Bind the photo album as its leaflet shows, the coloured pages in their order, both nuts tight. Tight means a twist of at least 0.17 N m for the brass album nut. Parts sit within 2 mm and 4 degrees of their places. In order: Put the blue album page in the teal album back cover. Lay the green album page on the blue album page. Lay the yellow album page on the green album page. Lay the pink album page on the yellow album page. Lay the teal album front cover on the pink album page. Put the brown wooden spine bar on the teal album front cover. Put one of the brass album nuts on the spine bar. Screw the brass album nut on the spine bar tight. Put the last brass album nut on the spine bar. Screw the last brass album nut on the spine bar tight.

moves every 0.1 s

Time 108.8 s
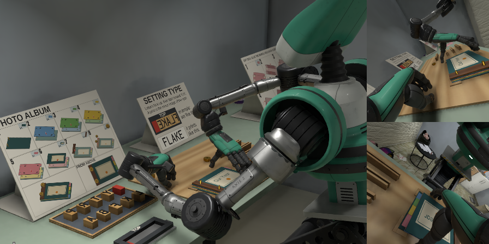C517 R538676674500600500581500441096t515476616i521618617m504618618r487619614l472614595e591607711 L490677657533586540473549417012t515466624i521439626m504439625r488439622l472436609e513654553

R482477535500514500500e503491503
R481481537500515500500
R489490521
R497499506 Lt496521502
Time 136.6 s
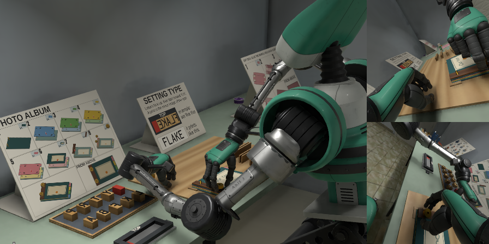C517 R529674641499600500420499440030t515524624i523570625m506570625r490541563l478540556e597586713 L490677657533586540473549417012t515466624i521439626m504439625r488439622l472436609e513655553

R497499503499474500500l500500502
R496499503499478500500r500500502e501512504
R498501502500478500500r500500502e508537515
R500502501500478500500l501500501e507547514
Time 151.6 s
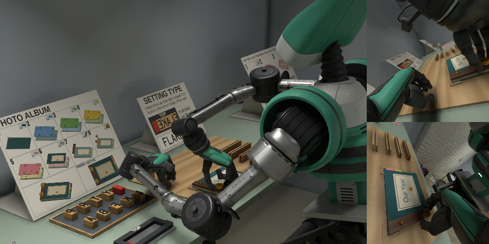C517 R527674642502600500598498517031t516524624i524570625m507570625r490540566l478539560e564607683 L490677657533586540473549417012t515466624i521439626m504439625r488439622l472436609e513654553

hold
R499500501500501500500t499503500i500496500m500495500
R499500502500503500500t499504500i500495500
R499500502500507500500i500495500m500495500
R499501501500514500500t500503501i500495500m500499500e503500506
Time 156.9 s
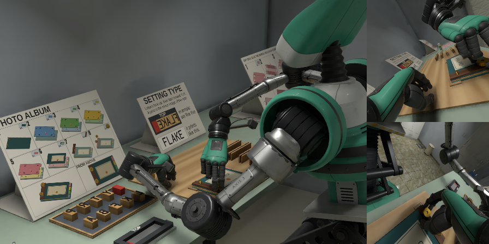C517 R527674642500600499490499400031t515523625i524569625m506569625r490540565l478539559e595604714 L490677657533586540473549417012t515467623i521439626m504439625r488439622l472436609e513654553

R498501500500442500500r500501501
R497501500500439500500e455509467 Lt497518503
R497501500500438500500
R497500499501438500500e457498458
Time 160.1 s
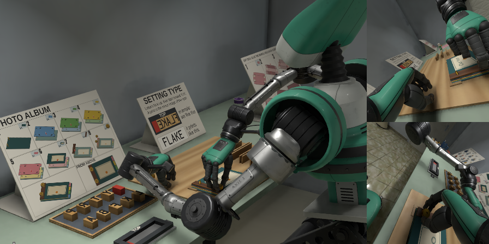C517 R527674641499600500424499435017t515531624i524563625m507563625r490542557l478541551e601600716 L490677657533586540473549417012t515466624i521439626m504439625r488439622l472436609e513654553

R500500499499536500500
R500500500500540500500t501510497r500501499e494517497
R499500500500549500500i499496499
R498500499500555500500r500501499e470521485
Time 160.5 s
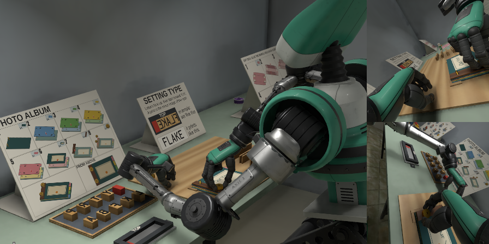C517 R527674641499600500400499490018t514531624i524563625m507564625r490543556l478542551e599605716 L490677657533586540473549417012t515466624i521439626m504439625r488439622l472436609e513654553

R498500499500558500500t503511497
R498499499501558500500e454520469
R498499499501558500500 Lt497517502
R498499499501546500500
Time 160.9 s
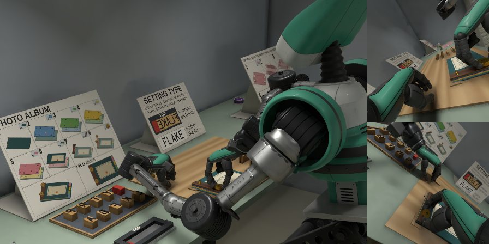C517 R527673641498600500423498564018t514530624i524563625m507564625r490543556l478542551e583614705 L490677657533586540473549417012t515466624i521439626m504439625r488439622l472436609e513654553

R499500499501525499500
hold
hold
hold
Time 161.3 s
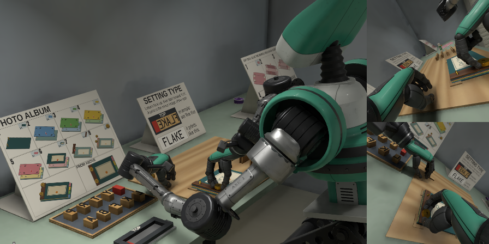C517 R527673641498600501432498573018t514531624i524563625m507564626r490543556l478542551e579618700 L490677657533586539473549417012t515467624i521439626m504439625r488439622l472436609e513654553

R499500500500498499500t502505499i500498500m500497499e500495501
R499500500500494500500t500499500i500499500m500499500
R500500501500486500500i500501500m500501500
R500500501500476500500t500499500i500502500m500502500
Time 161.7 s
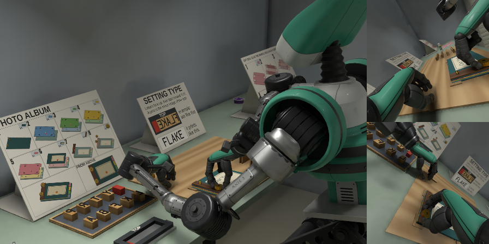C517 R527673641499600501423498564021t514529624i524564626m507565626r490543556l478542551e580616702 L490677657533586540473549417012t515466624i521439626m504439625r488439622l472436609e513654553

R500501501500461499500t500498500i500503500m500502500e527483526
R500501502500449499500t500497500i500503500m500503500
R500501502499441500500t501496500i500505500m500504500r500499504l500499501e545479530
R500500502499441500500l501498505
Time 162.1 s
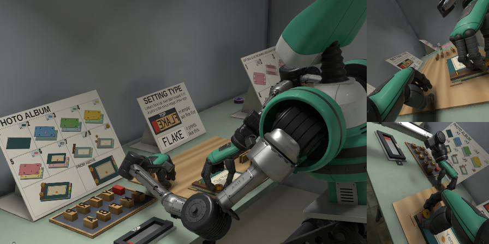C517 R527674641499600501400499497028t514525624i524568626m507569626r490542558l478541552e593608713 L490677657533586540473549417012t515466624i521439626m504439625r488439622l472436609e513655553

R500500502499448500500m500503500r500498507l500499504e527473514
R500500502499455500500l500499503e514470506
R499500502498460500500m499500500r500501503l500500502
R498500503498464500500r500500502
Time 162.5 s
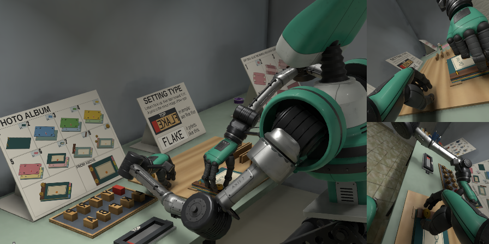C517 R527674641499600500421499439031t515524624i524570626m506570626r490541563l478540556e600597716 L490677657533586540473549417012t515467624i521439626m504439625r488439622l472436609e513654553

R497500503499467500500m500499500r500500502l500500502
R497500502499468500500r500499502e497516500
R498501501499465500500l500500502e498540501
R499502501500458500500e491547496
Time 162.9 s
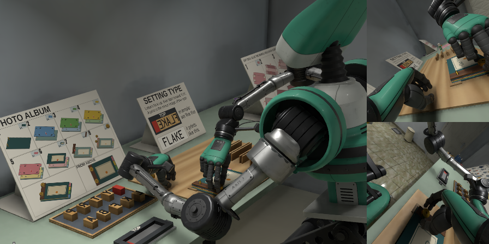C517 R527674641500600499451499413030t515524624i524570626m506570626r490541565l478540558e599602716 L490677657533586540473549417012t515466624i521439626m504439625r488439622l472436609e513654553

R499501502500451500500
R498500501500445500500
R497500500500441500500l501499501e457511471
R497500499500439499500
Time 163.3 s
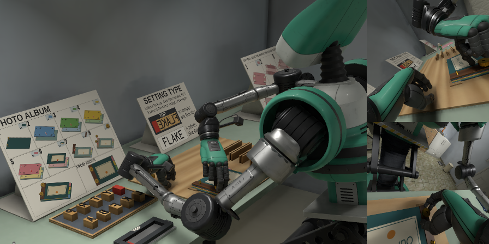C517 R527674642500600498533498406030t515524624i524570626m507570626r490540566l479539559e588613709 L490677657533586539473549417012t515467624i521439626m504439625r488439622l472436609e513654553

R498500499501439499500e454498461
R498501500501439500500e457491459 Lt497516503
R498501500501442500500
R498500501501461500500e477491473
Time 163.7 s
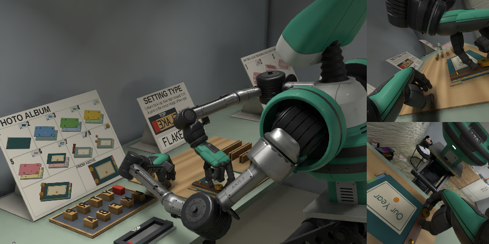C517 R526674641502600498591498459030t515524624i524570626m507570626r490540566l479539560e571612693 L490677657533586540473549417012t515466624i521439626m504439625r488439622l472436609e513654553

R499500501502483500500
hold
hold
R499501501t500501501i500497500m500497500 Lt496517502
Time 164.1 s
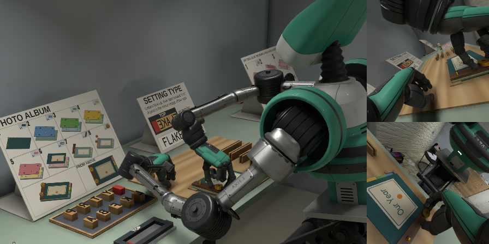C517 R526673641501600499594499465030t515524624i524570626m507570626r490540566l479539560e569610690 L490677657533586540473549417012t515466625i521439626m504439625r488439622l472436609e513654553

R500501501t500504501i500494500m500494500
Rt500505500i500494500
R500501502500501500500t500507500i500494500m500494500
R499501502500502500500t501503499i500498499m500498499 Lt496518502
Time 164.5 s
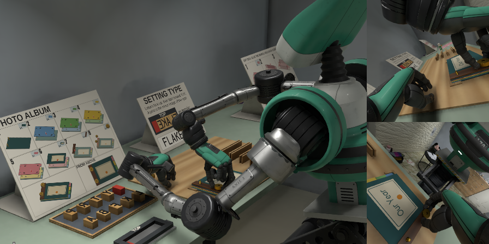C517 R527674641501600500594499465021t515529625i524564626m507565626r490540566l479539560e569610691 L490677657533586540473549417012t515466624i521439626m504439625r488439622l472436609e513654553

R499501501500504500500t501509497i499496498m500495497r500500499l500500499
R499501501500507499500t502517494i498492497m499491496r500500497l500500497
R499500501500511499500t503523492i498488497m499488495l501500497
R499500501500513500500i498489497m499488495r500500497
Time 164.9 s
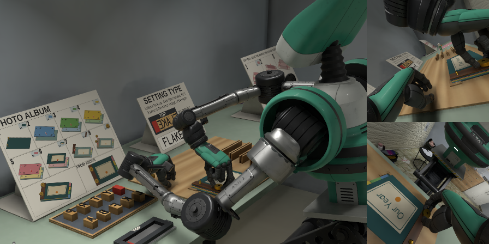C517 R527674642502600500589498454016t514532624i524562625m506564625r490540563l479539557e570611692 L490677657533586540473549417012t515466624i521439626m504439625r488439622l472436609e513654553

R499500501500513500500t503518494i499491497m500489496r500500497l501501497 Lt497518501
R499500501499513500500t503517494i499492497m500490496
R499500501499513500500t503516495r500500497l500500498
R499500501500513500500t504517495r500500497l500500498
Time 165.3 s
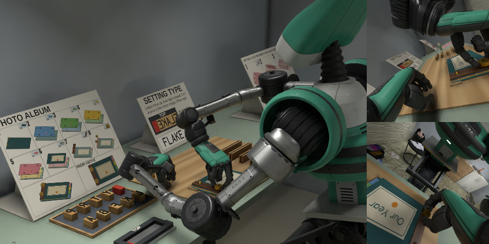C517 R527674642502600499580498441016t513532624i525562625m506564625r490540560l479540554e573612696 L490677657533586539473549417013t515467623i521439626m504439625r488439622l472436609e513654553

R499500500500513500500t504518494i498492497m499489495l500500498e507497509 Lt497517503
R499500501500513500500t505520493i498491497m499488495r500501498l500501498
R499500501500513500500t505521493i497490497
R499500501500513500500r499501499l500501499 Lt497516503
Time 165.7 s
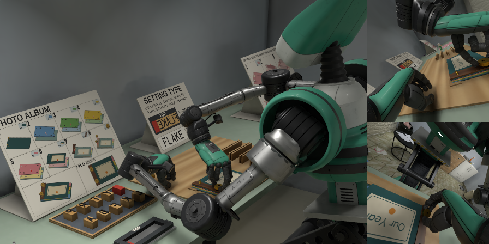C517 R527674642501600499567499425016t514532624i524563625m505564625r491541557l479540552e576611699 L490677657533586540473549417013t515467623i521439626m504439625r488439622l472436609e513655553

R500500501500513500500r499501499l500501499
R499500501499513500500
R499500500499513500500t504519493r500501499l500501499
R499500501500513500500
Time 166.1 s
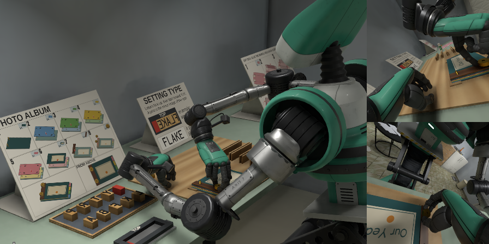C517 R527674642501600499552498415016t514532624i523563625m505564625r490542556l478542551e580612703 L490677657533586540473549417012t515467623i521439626m504439625r488439622l472436609e513655553

R499500501500513500500 Lt498516503
R499500501500513500500e510497508
R499500500500513500500t504518494r500501500
R499500501500513500500
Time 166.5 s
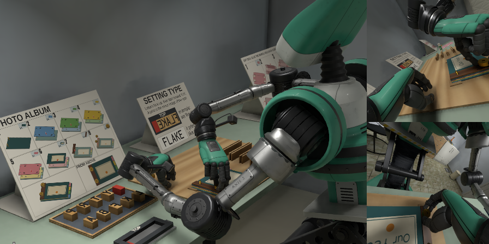C517 R527674642501600499536499407016t514532624i523563625m505564625r490543556l478542551e584611706 L490677657533586540473549417012t515467624i521439626m504439625r488439622l472436609e513654553

R499501501500513500500
R499500501500513501500
R499500501500513501500t504517494i499490497m501490496
R499500501499513500500e509496507
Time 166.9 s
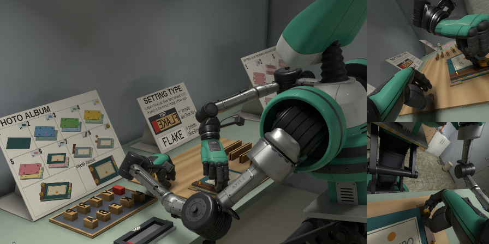C517 R527674642500600499518499402016t514532624i524562625m506564625r490543556l478542551e588611709 L490677657533586540473549417012t515466624i521439626m504439625r488439622l472436609e513654553

R499501501499513500500
R499500501500513500500
R500500501500512500500
R499500501500508500500
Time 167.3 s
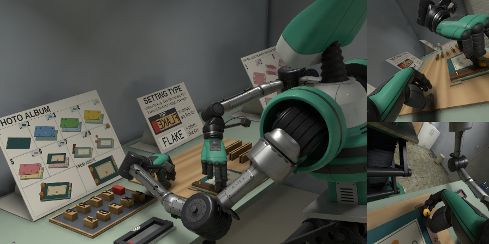C517 R527674642500600498501498400016t513532624i525562625m507564625r490543556l478542551e591610711 L490677657533586540473549417012t515466624i521439626m504439625r488439622l472436609e513654553

hold
hold
R499500501500504500500
R499500501500508500500 Lt497516503
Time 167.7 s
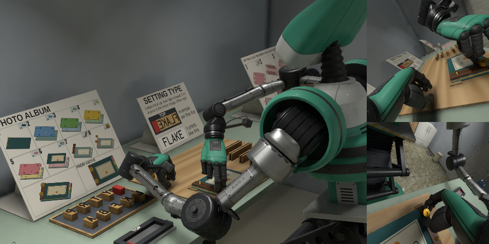C517 R527674642500600498498498400016t513532624i525562625m507564625r490543556l478542551e592610712 L490677657533586540473549417012t515466624i521439626m504439625r488439622l472436609e513654553

R499500501500510500500t505516495i497491497
R499500501500510500500
R499500501500510500500
R499500501500510500500
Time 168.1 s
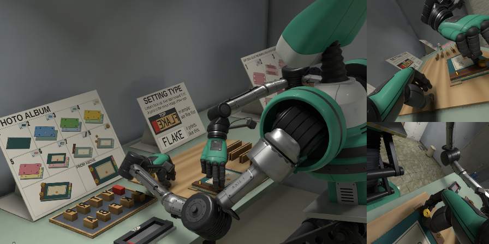C517 R527674641500600499483499401016t513532624i524562625m507564625r490543556l478542551e595609713 L490677657533586540473549417012t515466624i521439626m504439625r488439622l472436609e513654553

R499500501t506517494
hold
hold
R499500501500504500500e502495501
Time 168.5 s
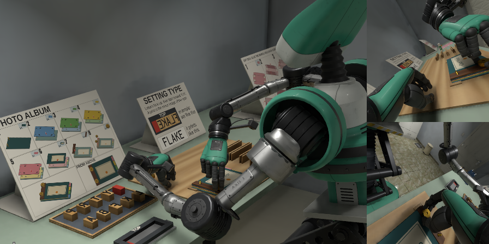C517 R527674641500600499479499402016t514532624i524562625m507564625r490543556l478542551e596609714 L490677657533586540473549417012t515466624i521439626m504439625r488439622l472436609e513654553

R499500501500508500500t506518494m499489496e503493502 Lt497517502
R499500501500510500500
R499500501499511500500
R499500501500511500500
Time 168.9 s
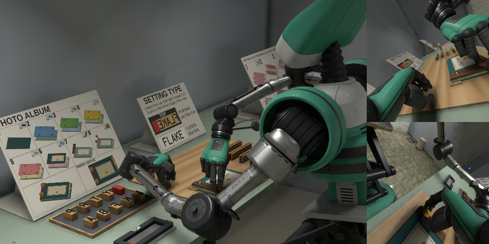C517 R527674642499600498466498406016t515532624i524562625m507564625r490543556l478542551e598606715 L490677657533586540473549417012t515466624i521439626m504439625r488439622l472436609e513654553

R499500501500510500500
R499500501500510500500 Lt497517502
R499500501500510500500
hold
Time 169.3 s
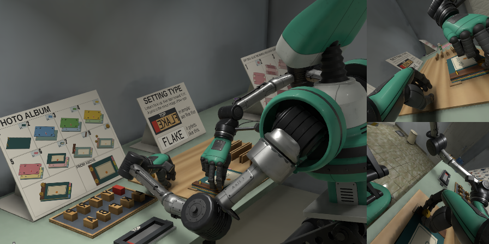C517 R527674641499600499454499411016t515532624i524562625m507564625r490543556l478542551e599604716 L490677657533586540473549417012t515466624i521439626m504439625r488439622l472436609e513654553

hold
hold
R499500501500505500500
R499500501500509500500e501492500
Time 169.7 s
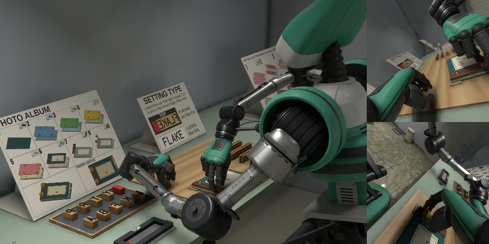C517 R527674641499600499450499413016t515532624i524562625m507564625r490543556l478542551e600604716 L490677657533586540473549417012t515466624i521439626m504439625r488439622l472436609e513654553

R499500501500510500500
R499500501500510500500
R499500501500510499500
R499500501500510500500
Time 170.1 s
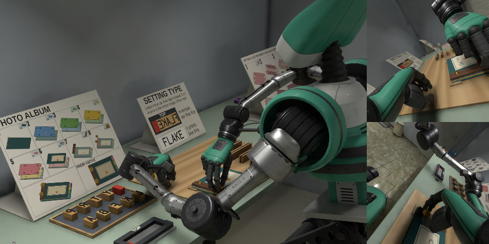C517 R527674641499600499439499421016t514532624i524562625m507564625r490543556l478542551e600601716 L490677657533586540473549417012t515466624i521439626m504439625r488439622l472436609e513654553

R499500501500510500500
R499500501500510500500e499493499
hold
R499500501500503500500 Lt498517503
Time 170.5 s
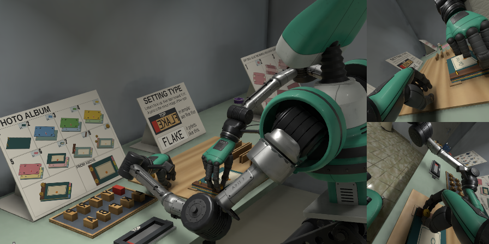C517 R527674641499600499431499428016t514532624i524562625m507564625r490543556l478542551e601599716 L490677657533586540473549417012t515466624i521439626m504439625r488439622l472436609e513655553

hold
R499500501
hold
R499500501500504500500
R499500501500508500500 Lt498518502
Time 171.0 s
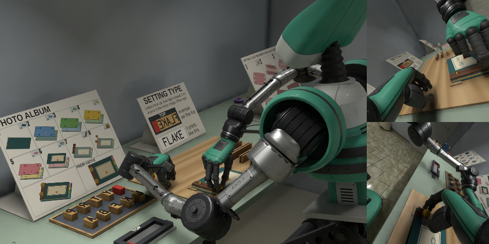C517 R527674641499600499430499428016t514532624i524562625m507564625r490543556l478542551e601599716 L490677657533586540473549417012t515466624i521439626m504439625r488439622l472436609e513655553

R499500501500510499500
R499500500500510499500
R499500500500510500500
R499500501500510500500e501502500
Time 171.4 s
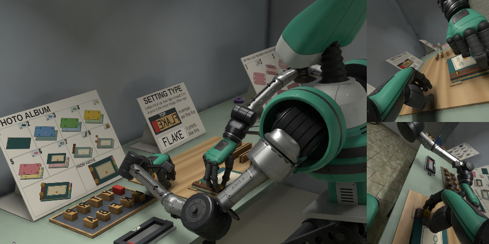C517 R527674641499600499420499439016t513532624i524562625m507564625r490543556l478542551e601599717 L490677657533586540473549417012t515467624i521439626m504439625r488439622l472436609e513655553

R499500501500510500500
R499500500500510500500
R499501501500507500500
Lt497517503
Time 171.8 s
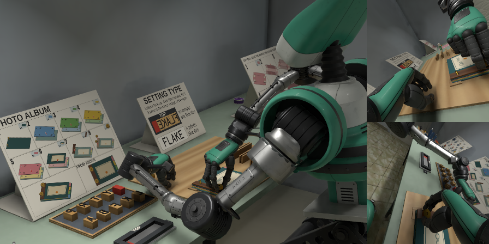C517 R528674641499600499414499450016t516532624i523561625m507564625r490543556l478542551e601601717 L490677657533586540473549417012t515467624i521439626m504439625r488439622l472436609e513654553

hold
Rt501517494i499493497m499489495
Rt501513496i499495498m499492496
Rt500504499i500498500m500497499
Rt500499500i500501500m500501500
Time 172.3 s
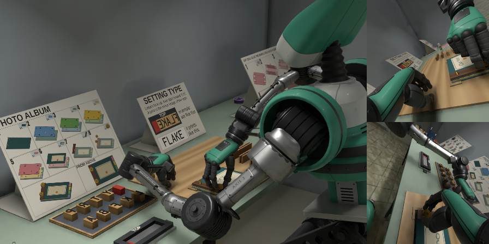C517 R528674641499600499413499450017t517531624i524561625m506565625r490543556l478542551e601601717 L490677657533586540473549417012t515466625i521439626m504439625r488439622l472436609e513654553

Rt500499500i500501500m500501500 Lt498518502
Rt500499500i499502500m500502500
R499500501t500498500i499502500m500502500
Rt499495500i500506500m500505500r500499501l500499501 Lt497518502
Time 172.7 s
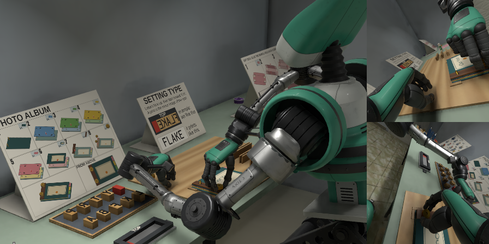C517 R527674641499600499413499450022t518528624i523564625m506567625r490543556l478542551e601601717 L490677657533586540473549417012t515466624i521439626m504439625r488439622l472436609e513654553

Rt498494500i500506500m500504500r500498504
Rt498496500m500502500r500499503l501498505
Rr500499507l501499504
Rt499500500r500499505l501499506 Lt497518502
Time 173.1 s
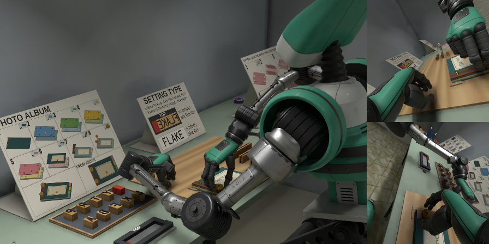C517 R527674641499600499413499450031t516524624i523570625m506570625r490541562l479540555e601601717 L490677657533586540473549417012t515466624i521439626m504439625r488439622l472436609e513654553

Rr500499505
Rl500499503
Lt497518502
Rr500500501l500500501
R499501500500498500500
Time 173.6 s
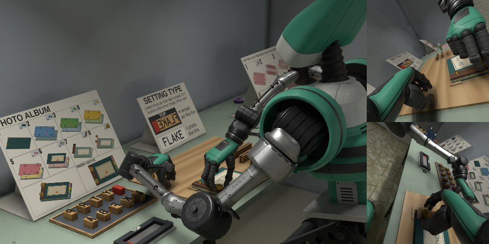C517 R527674641499600499413499450031t515524624i523570625m506570625r490540566l479539559e601601717 L490677657533586540473549417012t515467624i521439626m504439625r488439622l472436609e513654553

R499501500500488500500
R499501501500477499500
R499500502500470500500
R498500502500468500500
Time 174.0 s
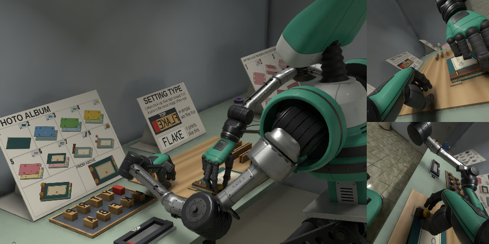C517 R528674641499600500434499425031t515524624i523570625m506570625r490540566l479539559e600597716 L490677657533586540473549417012t515467624i521439626m504439625r488439622l472436609e513654553

R498500502500467500500e497525500 Lt497517502
R498501501500460499500e492541497
R499502502499451499500
R499500501499445500500
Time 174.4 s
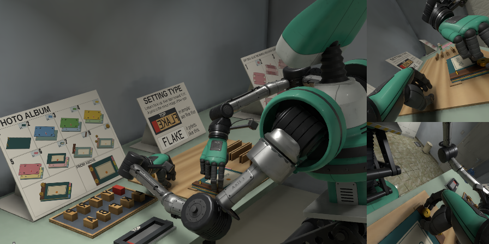C517 R527674642500600499487499401031t515524624i523570625m506570625r490540566l479539559e596610714 L490677657533586539473549417013t515467623i521439626m504439625r488439622l472436609e513655553

R498500500499443500500e461511475
R498500499500443500500 Lt497517503
R498500499501443500500
R498501500501443500500e459497463 Lt497516503
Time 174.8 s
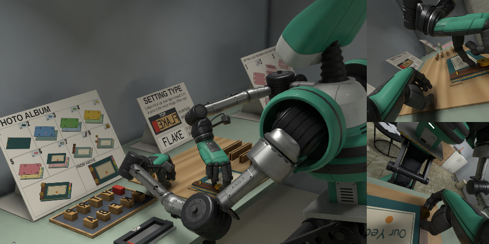C517 R527674642500600498562498421031t515524624i523570625m506570625r490540566l479539559e581614703 L490677657533586540473549417012t515467624i521439626m504439625r488439622l472436609e513654553

R498500500501444500500e462489462
R498500501502459500500
R498500501502480500500
hold
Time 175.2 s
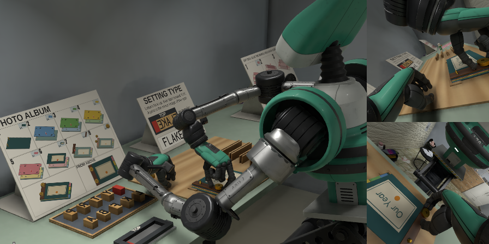C517 R526674641501600499591498458031t515524624i523570625m506570625r490540566l479539559e570611692 L490677657533586540473549417012t515466624i521439626m504439625r488439622l472436609e513654553

hold
Rm500499500
R500501501t500506500i500494500m500495500
Rt500509500i500490500m500495500
Rt500504500i500496500m500495500
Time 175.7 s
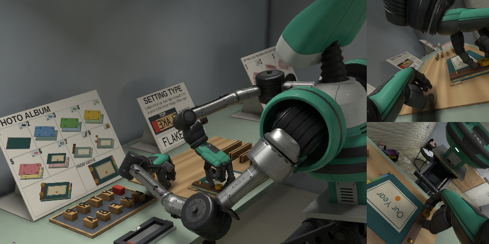C517 R527674642501600499591499458022t515529624i523565625m506566625r490540566l479539559e570611692 L490677657533586540473549417012t515466624i521439626m504439625r488439622l472436609e513654553

R499500501t500504500i501500500m500495500
Rt500505499i500496499m500497499
R498500501500501500500t501515495i499490497m500493496r500500497l500500498
Rt501516495m500492496l501500497
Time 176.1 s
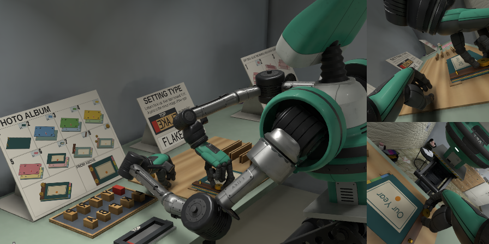C517 R527674642501600500590499457017t515532624i524563625m506565625r490540565l479539558e570611692 L490677657533586540473549417012t515466624i521439626m504439625r488439622l472436609e513654553

R499500501500502500500m499491496r500500497
R499500501500503500500t502516494i498491497r500500497l501501497
R499500501500506500500r500500497
R499500500500509499500r500500497l500500498
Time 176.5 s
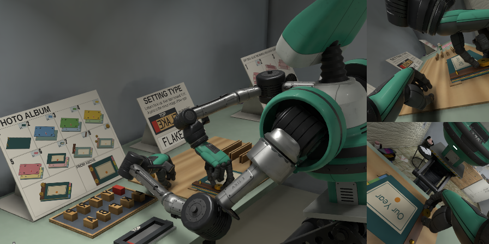C517 R527674642501600500588499452017t515532623i524563625m506565625r490540561l479540555e571611693 L490677657533586540473549417012t515466624i521439626m504439625r488439622l472436609e513654553

R499500500500510499500t502516495m500490496r500500497l500500498e505498506 Lt498517503
R499500501500509500500t502517494i498491497m500489495l500500498
R499500501500506500500t502519493i498490497m500488495r500501497l500501498
Rt503522492i498489497m500487495l500501498
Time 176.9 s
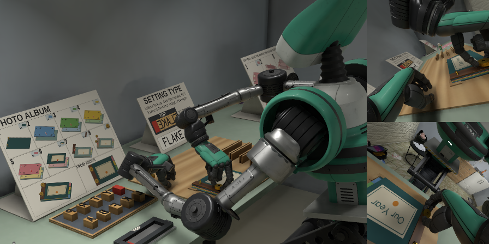C517 R527674642502600500582499443016t514532623i524562625m506565625r491541558l479540552e572611695 L490677657533586540473549417012t515466624i521439626m504439625r488439622l472436609e513654553

R499500500499501500500t504525490i498488496m500485494
Rr499501499l500501499 Lt497517502
Rt504524491
Rt504523491i498489496m499486494r499502499
R499500500500503500500t504522492i498490497
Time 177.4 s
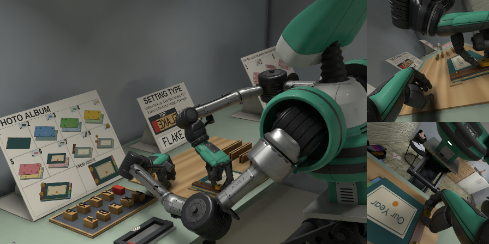C517 R527674642501600499582498443016t515532623i524562625m506565625r490542556l478542551e573611695 L490677657533586540473549417012t515466624i521439626m504439625r488439622l472436609e513654553

R499500500500505500500t503521492m499487494
R499500500500507500500t503520493i498491497
R499500500500507500500m500488495
R499500501500507500500t503519493 Lt497517502
